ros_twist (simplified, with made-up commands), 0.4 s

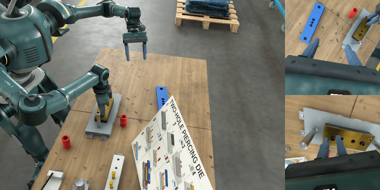R 432 -34 73, 0 0 -100, -63 78 0, 21. L 482 233 212, 31 -44 -84, -81 -58 0, 72. Base. Camera 876 -784 925, -24 71 -66, 93 37 6

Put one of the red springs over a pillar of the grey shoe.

right_twist: {linear: {x: 0.000, y: 0.000, z: 0.000}, angular: {x: 0.00, y: 0.00, z: -1.79}}
right_gripper: {position: 0.000}
left_twist: {linear: {x: 0.000, y: 0.000, z: 0.000}, angular: {x: 0.00, y: 0.00, z: 0.00}}
left_gripper: {position: 0.072}
cmd_vel: {linear: {x: 0.000, y: 0.000}, angular: {z: 0.000}}
